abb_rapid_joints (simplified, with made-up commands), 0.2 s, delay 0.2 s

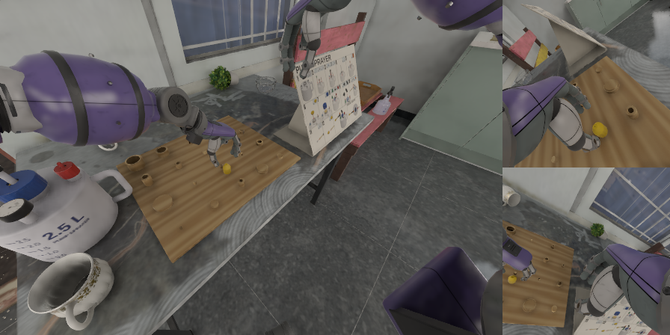R joints 147 69 -79 108 84 -89 39, 521 -301 304, 0 0 -100, 100 0 0, 36, tips 15 21 124, 24 72 125, 6 72 126, -10 40 66. L joints 140 5 -121 74 -52 30 159, 570 -132 69, 0 -1 -100, -31 95 -1, 51, tips 15 -14 124, 24 -80 125, 6 -80 125, -10 -40 66. Torso joints 288. Base. Head -26 46. Camera 194 -35 420, 62 -30 -72, -44 -90 0
T_ROB_R: MoveAbsJ [147.1,69.0,-79.4,108.2,83.8,-88.5,38.9], v10, fine, tool0;
T_ROB_R: g_MoveTo 36.1;
T_ROB_R: Set_thumb [15.0,21.0,123.8];
T_ROB_R: Set_index [23.9,72.2,125.0];
T_ROB_R: Set_middle [6.1,72.0,125.6];
T_ROB_R: Set_ring [-9.9,40.5,66.0];
T_ROB_L: MoveAbsJ [139.7,4.8,-121.4,74.5,-52.2,30.3,158.9], v10, fine, tool0;
T_ROB_L: g_MoveTo 51.4;
T_ROB_L: Set_thumb [14.5,-13.7,124.5];
T_ROB_L: Set_index [23.6,-79.9,125.4];
T_ROB_L: Set_middle [6.0,-80.2,125.1];
T_ROB_L: Set_ring [-10.4,-40.2,65.8];
Set_torso [287.9];
Set_base [0.0,0.0,0.0];
Set_head [-25.9,46.1];

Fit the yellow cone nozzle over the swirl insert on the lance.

T_ROB_R: Set_thumb [15.1,20.9,123.9];
T_ROB_R: Set_index [23.9,71.6,124.9];
T_ROB_R: Set_middle [6.1,71.9,125.7];
T_ROB_R: Set_ring [-9.8,40.5,66.1];
T_ROB_L: MoveAbsJ [137.0,4.1,-122.7,73.7,-53.0,28.1,158.3], v80, fine, tool0;
T_ROB_L: g_MoveTo 35.3;
T_ROB_L: Set_thumb [15.2,-22.4,124.5];
T_ROB_L: Set_index [23.6,-71.5,125.4];
T_ROB_L: Set_middle [6.0,-71.8,125.1];
T_ROB_L: Set_ring [-10.4,-40.2,65.9];
Set_head [-25.8,46.0];
